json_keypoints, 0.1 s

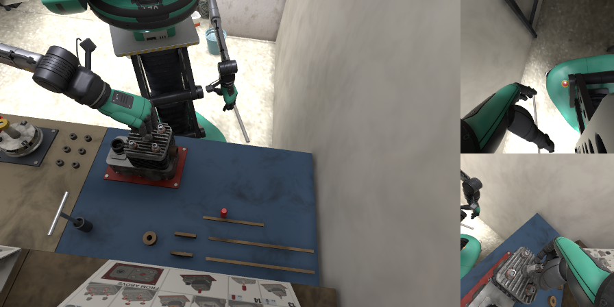R 411 -93 994, 0 -1 -100, 29 96 -1, 8, tips 15 31 124, 15 63 126, 7 44 73, -10 40 64, -22 39 57. L 73 212 636, -59 -27 -76, -63 -43 65, 96, tips 15 12 123, 21 -106 124, 4 -106 125, -13 -107 122, -28 -104 102. Base. Camera 811 -29 1522, -44 20 -87, 31 95 6
{"right": {"points": [411.5, -91.4, 1113.7, 407.1, -106.1, 993.9, 415.0, -79.5, 993.5], "thumb": [15.3, 30.7, 123.9], "index": [15.5, 63.3, 125.6], "middle": [6.6, 43.7, 73.4], "ring": [-10.0, 40.1, 63.5], "little": [-21.9, 39.3, 57.0]}, "left": {"points": [144.7, 244.5, 726.9, 36.9, 187.1, 673.4, 109.7, 237.5, 598.5], "thumb": [15.1, 12.0, 123.1], "index": [21.1, -105.7, 124.2], "middle": [4.0, -106.2, 125.3], "ring": [-12.6, -106.9, 121.5], "little": [-28.1, -104.4, 102.2]}, "base": [0.0, 0.0, 0.000]}

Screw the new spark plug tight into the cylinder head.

{"right": {"points": [413.0, -92.5, 1112.4, 414.0, -106.8, 992.4, 410.1, -79.1, 992.4], "thumb": [15.1, 30.6, 123.9], "index": [15.4, 63.7, 124.8], "middle": [6.6, 43.7, 73.9], "ring": [-10.0, 40.1, 65.5], "little": [-20.9, 39.3, 59.0]}, "left": {"points": [144.8, 244.7, 726.6, 37.0, 187.3, 673.1, 109.7, 237.6, 598.2]}, "base": [0.0, -0.1, 0.000]}
